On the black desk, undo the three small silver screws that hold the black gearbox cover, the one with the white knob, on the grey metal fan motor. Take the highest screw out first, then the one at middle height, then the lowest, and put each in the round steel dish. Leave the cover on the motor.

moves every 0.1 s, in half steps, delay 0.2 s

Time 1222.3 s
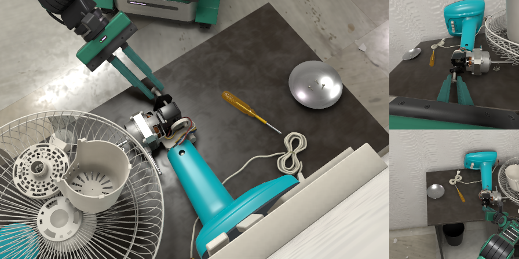C571 R475718349566559453427536442018e415611460

R501482494535502476500
R505488491524502483500
R507490491513500490500
R507492493505500495500
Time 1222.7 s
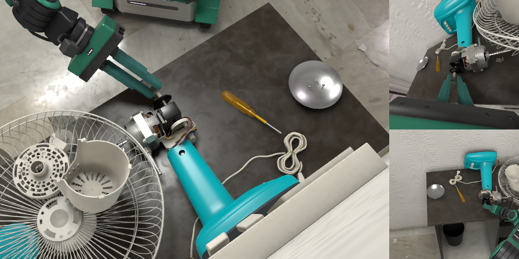C571 R475714348576557469435564459018e406622456

R504498497
R504496499
hold
hold
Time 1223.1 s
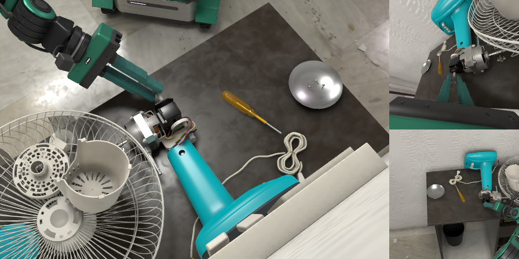C571 R476713346579555473439570464018e404627453

R501498504
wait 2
R502496502
R502496500
R504496499500500498500
